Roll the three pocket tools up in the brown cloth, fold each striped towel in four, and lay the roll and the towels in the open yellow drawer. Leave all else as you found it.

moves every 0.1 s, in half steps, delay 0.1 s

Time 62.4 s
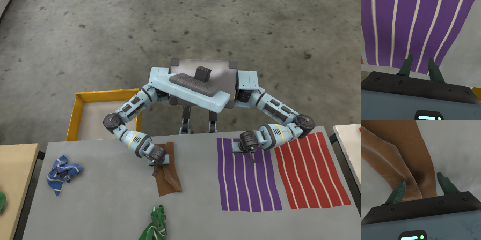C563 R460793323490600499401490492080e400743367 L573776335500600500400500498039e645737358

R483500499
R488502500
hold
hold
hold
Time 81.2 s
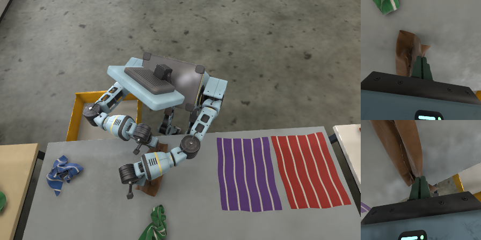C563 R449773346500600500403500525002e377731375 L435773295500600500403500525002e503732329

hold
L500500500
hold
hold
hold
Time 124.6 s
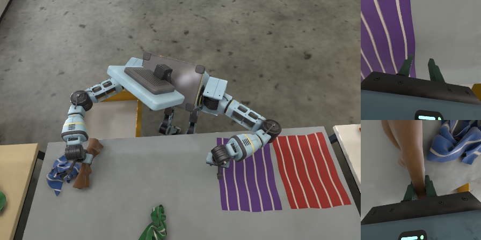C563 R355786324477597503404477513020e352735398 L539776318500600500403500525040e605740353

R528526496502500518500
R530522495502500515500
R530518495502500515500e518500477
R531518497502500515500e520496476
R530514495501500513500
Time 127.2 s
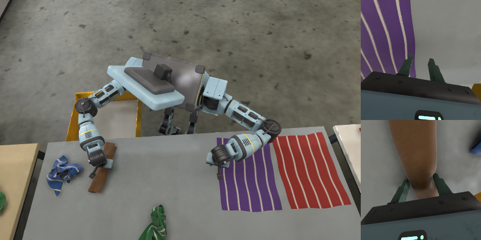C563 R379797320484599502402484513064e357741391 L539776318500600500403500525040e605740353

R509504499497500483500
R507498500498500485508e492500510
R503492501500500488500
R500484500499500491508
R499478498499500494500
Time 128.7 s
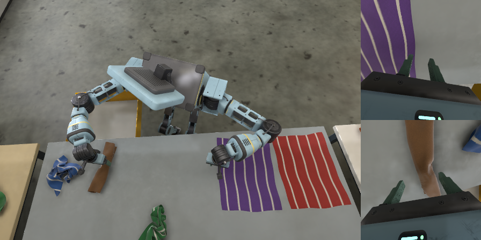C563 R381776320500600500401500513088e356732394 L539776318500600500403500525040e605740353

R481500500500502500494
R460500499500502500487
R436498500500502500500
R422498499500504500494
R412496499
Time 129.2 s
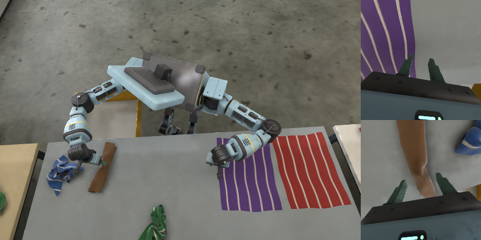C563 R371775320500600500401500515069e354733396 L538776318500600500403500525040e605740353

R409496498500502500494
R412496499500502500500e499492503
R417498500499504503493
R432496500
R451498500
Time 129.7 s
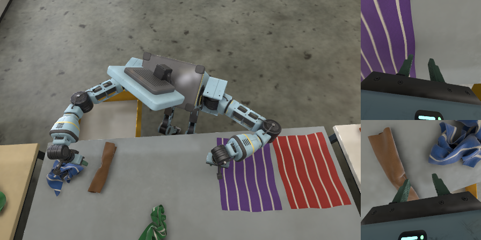C563 R348775319500600500402500518056e354732396 L539776318500600500403500525040e605740353

R474500500500502500500
hold
hold
hold
hold
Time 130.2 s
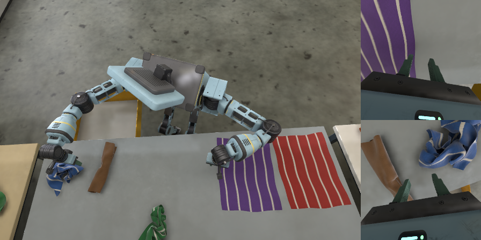C563 R343774319500600500402500519056e354732395 L539776318500600500403500525040e605740353

hold
R499498498
hold
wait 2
R491514496500510500494
R482530495500522500488
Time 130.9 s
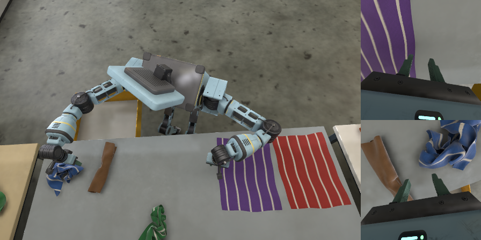C563 R343774319500600500402500519055e355733394 L539776318500600500403500525040e605740353

R480542494500528500500
R481544496500526500500
R489544497501516502500
R497544499
R500542500
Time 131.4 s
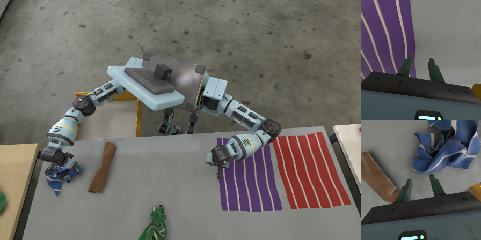C563 R339786317500600500408500538044e356738393 L538776318500600500403500525040e605740353

R498542501
R500536500
R500532500e499508503
R500524500
R500518500
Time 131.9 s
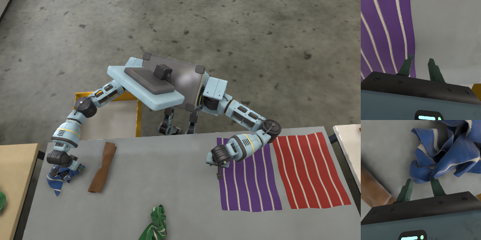C563 R339796317500600500408500538044e355742393 L539776318500600500403500525040e605740353

R500518500
R500516500
R498512501
R498510501
hold
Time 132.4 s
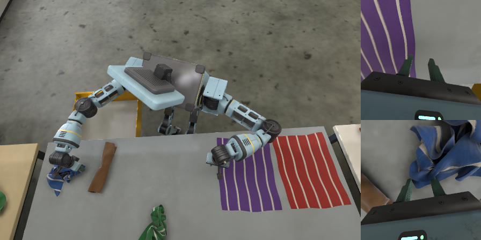C563 R339798317500600500408500538044e355743393 L539776318500600500403500525040e605740353

R500510500
hold
hold
R498506501499500498497
R498502501499500498490
hold
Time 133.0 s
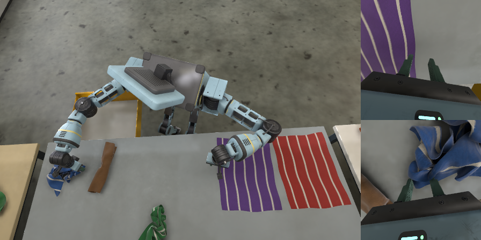C563 R338798317499600499408500538034e355743394 L539776318500600500403500525040e605740353

R503504501502500499500
hold
R502504499502500499495
R500504500
R498502501499500498493
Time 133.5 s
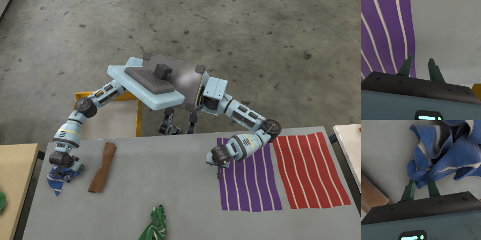C563 R339798317499600500408499538029e355743393 L539776318500600500403500525040e605740353

R497502502
R494502501500500500494
R494502501
R495502503500500500494
R495502503
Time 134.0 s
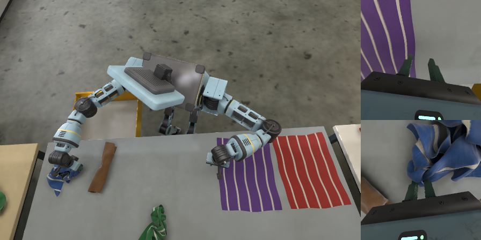C563 R337799318500600500408500538011e354743394 L539776318500600500403500525040e605740353

R494502501500500500496
R494500501
R495502503
R495502503
R494502501
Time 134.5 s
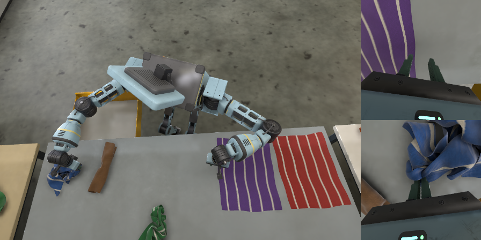C563 R336798319500600500408500538005e354743395 L539776318500600500403500525040e605740353

hold
hold
hold
R501490502
R501478502
R499462503500500500495
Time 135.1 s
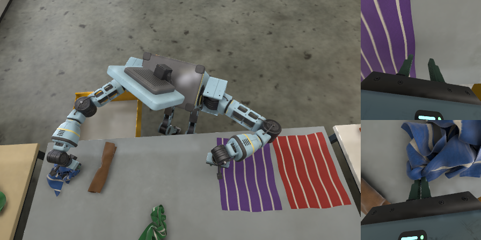C563 R336796319500600500408500538004e354742395 L538776318500600500403500525040e605740353

R501454502
R501446502
R501444502
R501446502
R501450502
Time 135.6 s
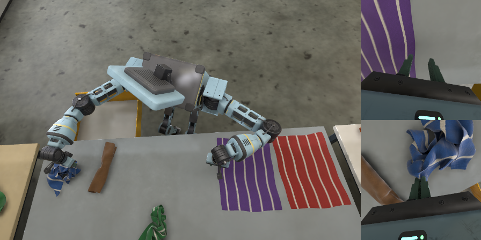C563 R336782320499600500408500538003e354736395 L539776318500600500403500525040e605740353

R501458502e504474495
R499470503
R500484500
R500496500
hold
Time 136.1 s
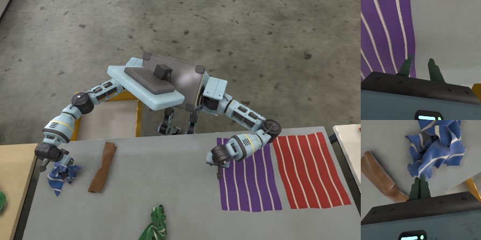C563 R336775320499600500408499538003e355732395 L539776318500600500403500525040e605740353

hold
hold
R496480500495494503500
R490456499488486507500
R488434500486484511500
R487422501486484511500
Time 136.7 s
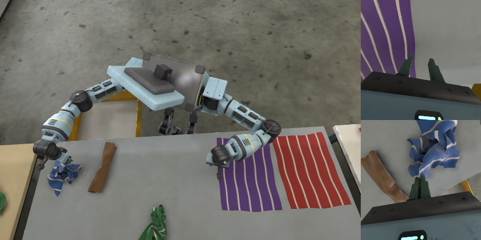C563 R334767320495600493405497531003e353729398 L538776318500600500403500525040e605740353

R487408501486484511500
R485398502488484510500e504450514
R485392502489484512500
R487390501487484513500
R491394501486484511500
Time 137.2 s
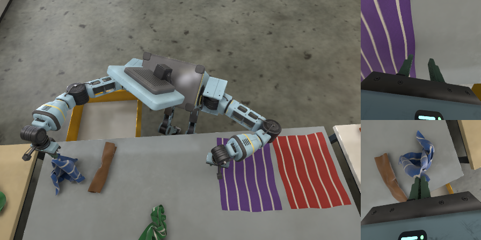C563 R330740321486597479402490517003e354717402 L539776318500600500403500525040e605740353

R492398503486484511500
R495402503486482516500
R498404504487480520500
R500404504487478520500e513456520
R503402505487478520500
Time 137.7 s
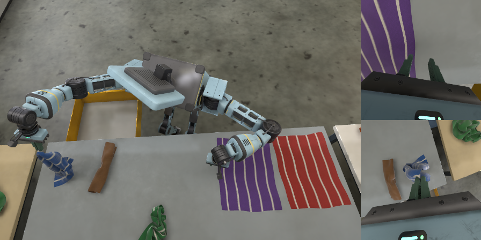C563 R329713322477590464403476502003e357706405 L539776318500600500403500525040e605740353

R504402507485480521500
R508404505485480521500
R509406506487478520500
R510408505487478520500
R510412505485480521500
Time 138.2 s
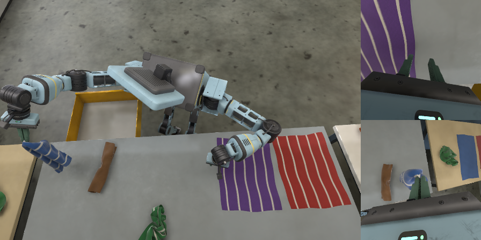C563 R331687324470580447410458488003e362696408 L539776318500600500403500525040e605740353

R513418506486480523500
R518424505489480524500
R523426502492480524500e521480496
R532426501494478525500e525480491
R542428502495478527500e525480491
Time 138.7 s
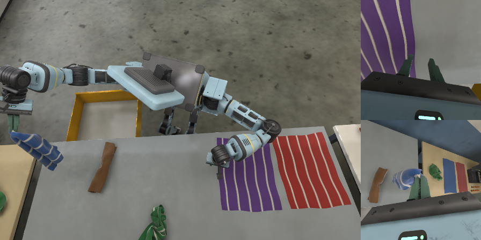C563 R337666325466567434425438477003e367690408 L539776318500600500403500525040e605740353

R549432502494480528500e517482497
R554440499495480527500e517488497
R557452497495480527500e505496497
R561466495494480525500e497508495
R567480494498482520500e499510494
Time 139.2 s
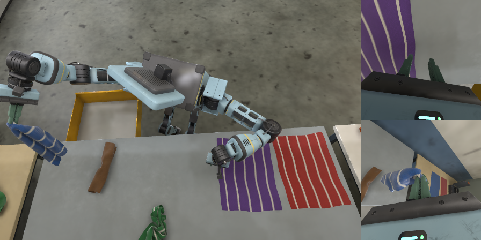C563 R352651325464554424448421468003e370688407 L539776318500600500403500525040e605740353

R576488493502486515500
R592490492503488512500
R603494492503488512500
R608494491503488512500
R611494489504488510500
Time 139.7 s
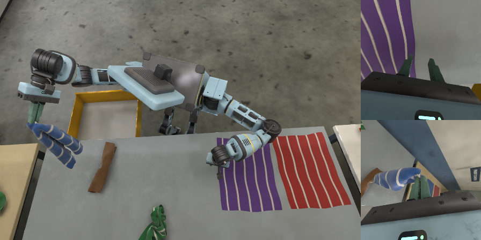C563 R377649324466551421463416462002e374687404 L539776318500600500403500525040e605740353

R611494489504488510500e543480485
R610494490503488512500
R601496491503488512500
R590496493503488512500
R571498493503488512500
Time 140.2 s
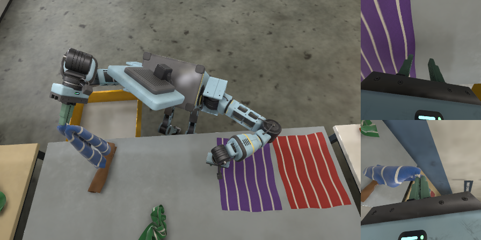C563 R405648322469550419476414456002e386682399 L539776318500600500403500525040e605740353

R553498495502488511500
R528498496501492506500
R509500499
R500500500
hold
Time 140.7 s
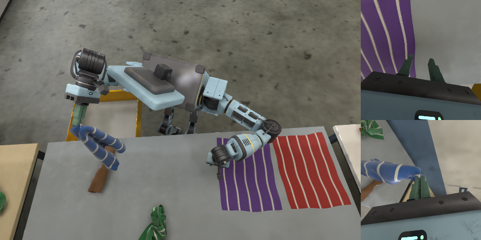C563 R412648321471549418483413454002e390681398 L538776318500600500403500525040e605740353

hold
hold
hold
hold
hold
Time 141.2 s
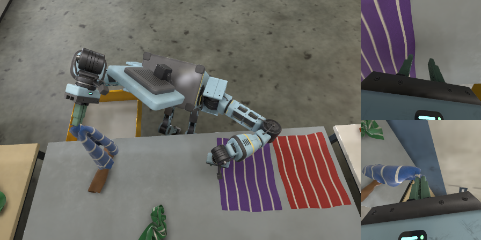C563 R412648321471549418483413454002e390681398 L539776318500600500403500525040e605740353

hold
hold
hold
hold
hold
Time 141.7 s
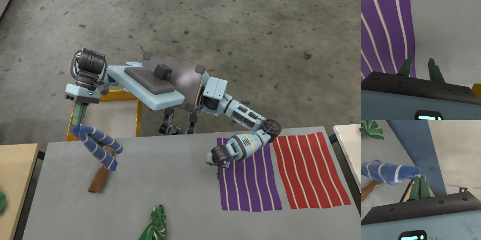C563 R412648321471549418483413454002e390681398 L539776318500600500403500525040e605740353

hold
hold
hold
hold
hold
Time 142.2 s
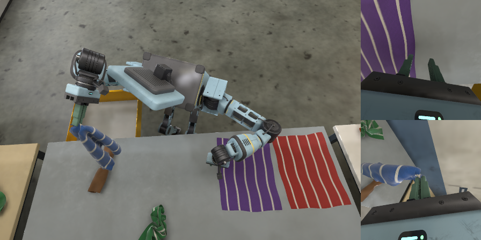C563 R412648321471549418483413454002e390681398 L539776318500600500403500525040e605740353

hold
hold
hold
hold
hold
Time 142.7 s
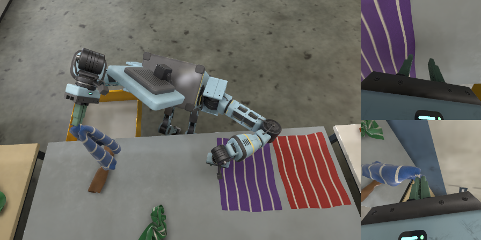C563 R412648321471549418483413454002e390681398 L539776318500600500403500525040e605740353

hold
hold
hold
hold
hold
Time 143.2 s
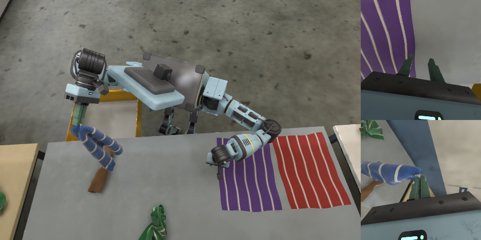C563 R412648321471549418483413454002e390681398 L539776318500600500403500525040e605740353

hold
hold
hold
hold
hold
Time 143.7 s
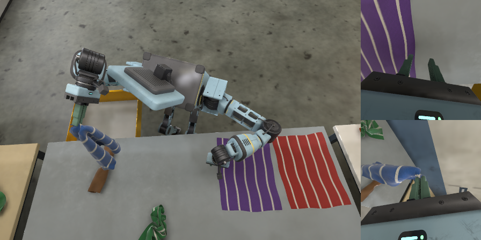C563 R412648321471549418483413454002e390681398 L539776318500600500403500525040e605740353

hold
hold
hold
hold
hold
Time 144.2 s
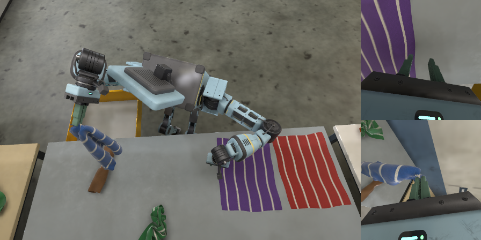C563 R412648321471549418483413454002e390681398 L539776318500600500403500525040e605740353

hold
hold
hold
hold
hold
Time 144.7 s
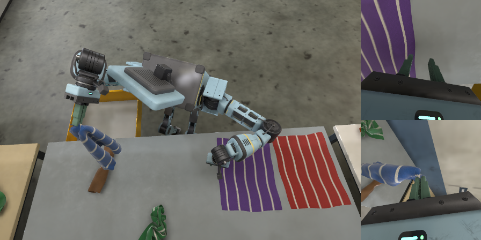C563 R412648321471549418483413454002e390681398 L539776318500600500403500525040e605740353

hold
hold
hold
hold
hold
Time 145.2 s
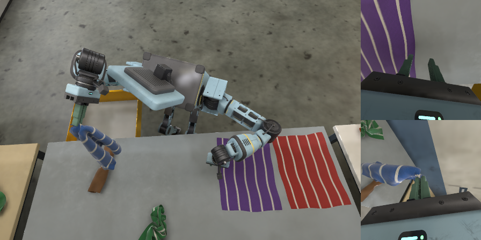C563 R412648321471549418483413454002e390681398 L539776318500600500403500525040e605740353

hold
hold
hold
hold
hold
hold
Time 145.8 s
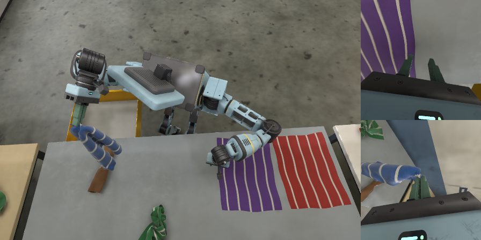C563 R412648321471549418483413454002e390681398 L539776318500600500403500525040e605740353

R500504500 L491498496494508509500
R501508497503500501500 L480494494487516517500
R501510497504500500500 L471492495484520520500
R502512499 L466490495483520522500
R501514497502500499500 L462488496483520522500
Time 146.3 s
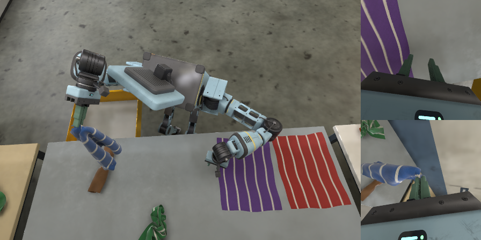C563 R413650321471551419483414452002e390682397 L533774317485598491408490539040e607740356

R501516497502500499500 L459488495485520521500
R502518496503500498500 L454488494485520521500
R502518496 L451486493485520521500
R504520495503500501500 L446484494485520521500
R502522496503500501500 L445482495485520521503
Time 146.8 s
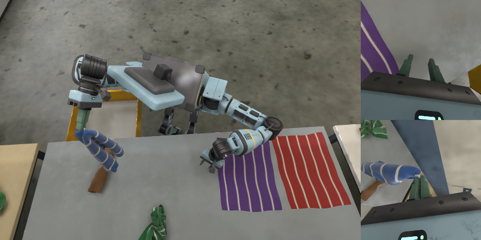C563 R413655320472553420482415450002e388684396 L520770315464592482420480557040e607741357

R503522493 L442480494483518522500
R503522493503498498500 L440480495483518522500
R503524493 L439480496485520521500
R502524496503500498500 L439480496485520521500
R502524496 L437480494485520521500e487498482
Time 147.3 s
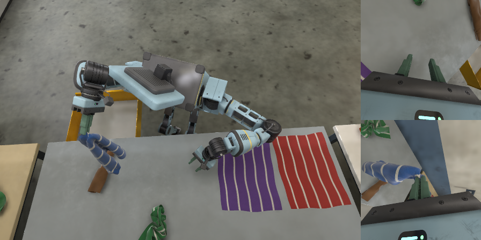C563 R414661318473555421481417448002e385687394 L504765314443579478437475573043e605742353

R501524494503500501500 L439480496482520521500
R503526493503500501500 L439478496482520521500
R503526493504500500500 L439480496485520521500
R504524495 L440480498485520521500
R502522496502500499500 L441478497485518521500
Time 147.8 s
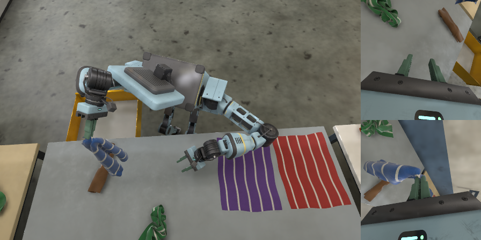C563 R414668317473557423481418446002e383691392 L487759313425563480457477587043e600743347

R502522496502500499500 L444478497485518521500
R501522494503500498500 L445480499483520522500
R503522493 L450482499483520522500
R504520495503500501500 L451482498485520521500e478512481
R502518496503500501500 L455482500485520521500
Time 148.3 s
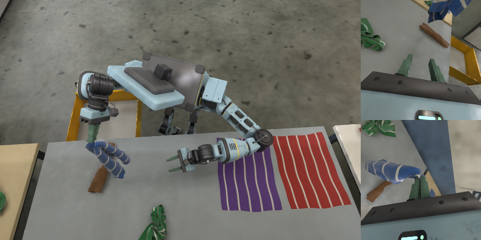C563 R415674315473559424480419444002e382694390 L473754313411544487478484596043e594747341

R501516497503498498500 L460482499485520521500
R501514497 L463486502485520521500
R502512499502500499500 L467488504485520521500
R502510499503500501500 L473488503484520520500
R502508499504500500500 L481490503484518520500
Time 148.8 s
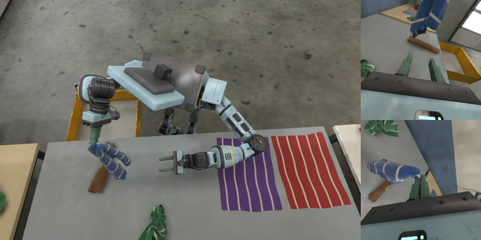C563 R415677315474561425480421442002e381695389 L463750313403525500499496600043e588754337

R502506499 L489494502491510513500
hold
L498498501498502501500
hold
L500502500500500500500
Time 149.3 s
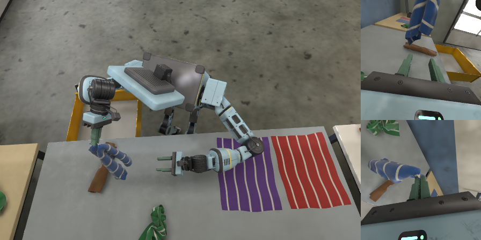C563 R415678315474562426479422441002e381696389 L462749313402520504504500600043e586758337

hold
hold
hold
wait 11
L485506495500498500505
L466512491500498500507
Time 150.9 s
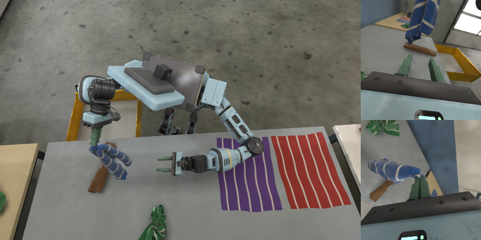C563 R416678315474562426479422441002e381696389 L461749313402520503503500600044e585758336

L448518485500498500500
L438524480501498497500e449502471
L427528477501498497500e437498467
L421528476499496498505
L419532476
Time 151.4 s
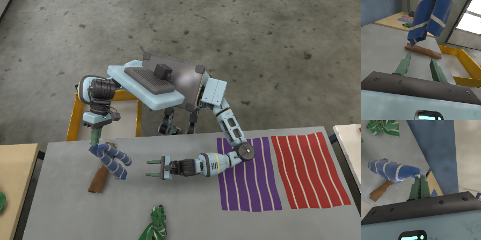C563 R415678315474562426479422441002e381695389 L445755309402521502502500600055e574759330

L420530474500496500500
L425530478
L433526480499498498505
L446520482499496498500e446498489
L458514486e462494493
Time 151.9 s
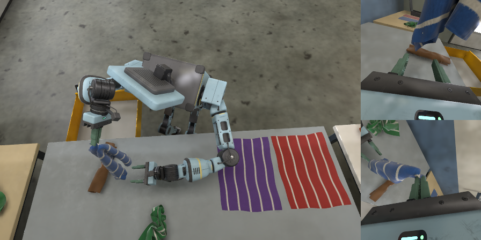C563 R415678315474562426479422441002e381695389 L424762302402522499499500600060e551762324

R500500500 L479508492
hold
hold
hold
L484504501
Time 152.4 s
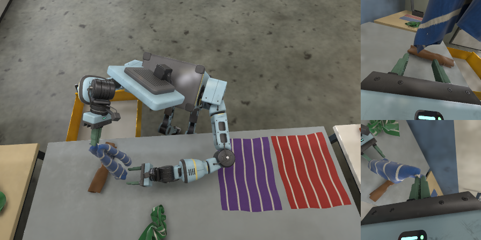C563 R415678315474562426479422441002e381696389 L421763301402522498498500600060e549762324

L467510500500500500497
L451518500
L441520499
L438520499
L442518498
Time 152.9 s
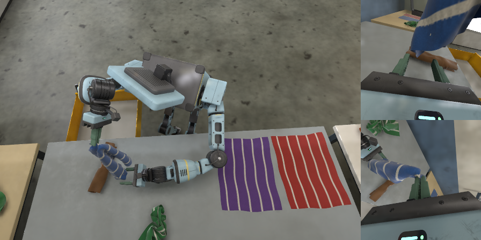C563 R415678315474562426479422441002e381696389 L408768301402521498498500600057e536765324

L457516499
L471510499500500500497
L487504499
hold
hold
